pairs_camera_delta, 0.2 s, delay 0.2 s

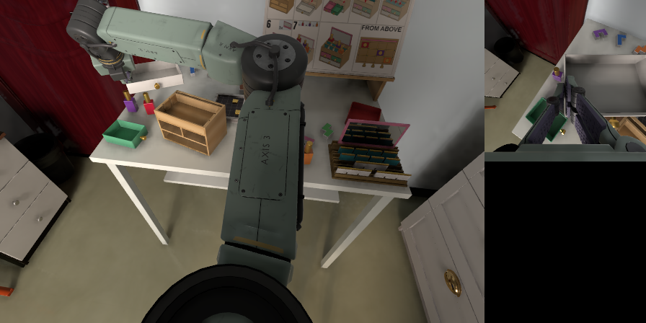R -338 -241 686, -23 6 97, 93 -28 24, 2. Base. Camera 542, 0 -64 -77

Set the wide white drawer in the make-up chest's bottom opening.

position x=+19 y=+36 z=-52 rotation rx=+0.1 ry=+11.7 rz=+13.3 grip=-2 | base forward=+0 left=+0 turn_left=+0.0
